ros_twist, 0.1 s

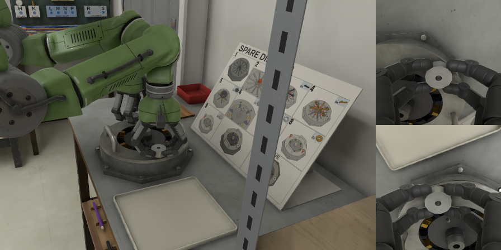R 372 -101 60, 0 0 -100, -95 32 0, 14, tips 18 -16 130, 18 15 130, -18 15 131, -18 -14 131. L 374 94 60, 0 0 -100, 77 63 0, 17, tips 18 17 130, 18 -16 130, -18 -15 130, -18 14 130. Base. Camera 112 -719 472, 43 79 -44, 89 -45 6

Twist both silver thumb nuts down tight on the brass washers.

right_twist: {linear: {x: 0.001, y: -0.011, z: -0.001}, angular: {x: -0.01, y: 0.00, z: -2.04}}
right_gripper: {position: 0.000}
right_thumb: {thumb_x: 0.000, thumb_y: 0.000, thumb_z: 0.000}
right_index: {index_x: 0.000, index_y: 0.000, index_z: 0.000}
right_middle: {middle_x: 0.000, middle_y: 0.000, middle_z: 0.000}
right_ring: {ring_x: 0.000, ring_y: 0.000, ring_z: 0.000}
left_twist: {linear: {x: 0.000, y: 0.000, z: 0.000}, angular: {x: -0.01, y: 0.01, z: -2.13}}
left_gripper: {position: 0.002}
left_thumb: {thumb_x: 0.000, thumb_y: 0.000, thumb_z: 0.000}
left_index: {index_x: 0.000, index_y: 0.000, index_z: 0.000}
left_middle: {middle_x: 0.000, middle_y: 0.000, middle_z: 0.000}
left_ring: {ring_x: 0.000, ring_y: 0.000, ring_z: 0.000}
cmd_vel: {linear: {x: 0.000, y: 0.000}, angular: {z: 0.00}}
